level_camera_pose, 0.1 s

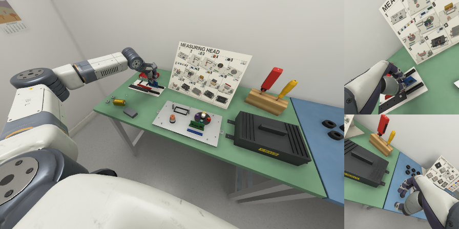R 554 321 62, 0 100 0, 57 0 82, 28, tips 15 26 125, 24 68 125, 7 68 125, -10 40 66, -21 40 59. L -122 414 635, 3 100 7, -40 7 -91, 0, tips 15 -42 124, 24 -53 125, 6 -53 125, -9 -40 59, -21 -41 54. Base. Head 23 49. Camera 508, 0 76 66, 100 0 0
R639580265500600500557500582028t500500500i500500500m500500500r500500500l500500500 L469604409503600507460507409000t500500500i500500500m500500500r500500500l500500500 B500500500 E500500

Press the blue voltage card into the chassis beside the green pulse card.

L469603409502600507460507409000t503479491i497510496m499511494r500499498l500500498 E499500
